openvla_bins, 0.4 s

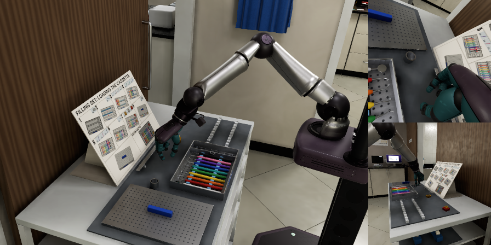R -61 122 1272, -1 85 52, -89 24 -40, 12, tips 15 28 124, 15 66 126, 7 44 74, -10 40 66, -21 39 59. Base. Camera 1646, 5 -87 -48

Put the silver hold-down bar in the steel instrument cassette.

108 118 144 123 178 160 32 128 128 128 128 128 128 128 128 128 128 128 128 128 128 128 128 128 128
